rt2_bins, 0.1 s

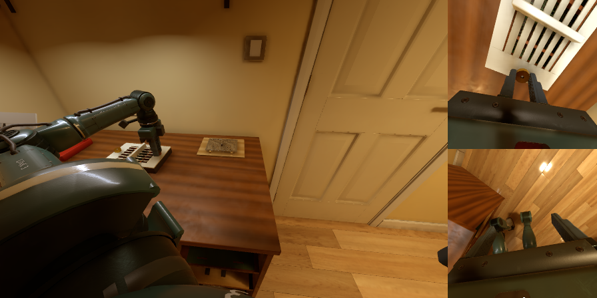R 384 -162 167, 0 0 -100, 0 -100 0, 110. L 257 619 58, -1 0 -100, 68 74 -1, 25. Base. Head 45 34. Camera 92 63 414, 59 58 -56, 71 -71 0

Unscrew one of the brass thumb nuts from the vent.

0 128 128 128 128 128 128 0 128 128 128 129 127 165 204 128 128 128 128 128
